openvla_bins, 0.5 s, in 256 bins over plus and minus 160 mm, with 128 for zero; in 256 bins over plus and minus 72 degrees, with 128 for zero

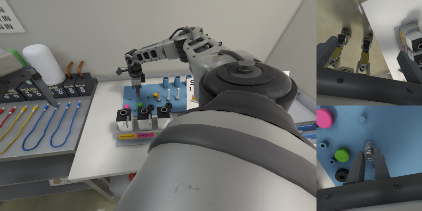R -113 -72 745, 0 70 72, -13 -71 69, 17. L -272 28 261, 0 70 72, 49 -62 61, 110. Base. Head -61 46. Camera 541, 0 -70 -72

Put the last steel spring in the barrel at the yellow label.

128 104 97 125 129 127 23 128 128 128 128 128 128 255 128 128 128 128 128
